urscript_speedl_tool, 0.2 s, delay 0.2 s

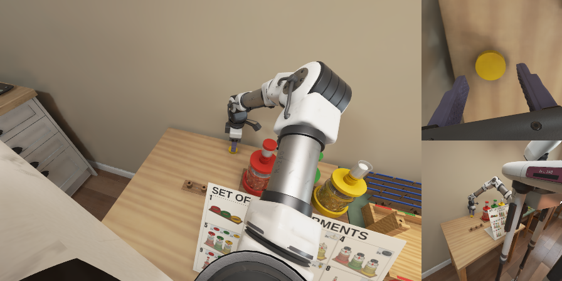R 106 619 568, 0 100 1, -14 1 -99, 60. Base. Camera 670, 0 72 69, 100 0 0

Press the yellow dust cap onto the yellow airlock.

speedl(in_tool([0.001, -0.001, 0.051, -0.01, 0.00, 0.00]), a=5)
rq_move(209)
set_base([0.000, 0.000, 0.00])
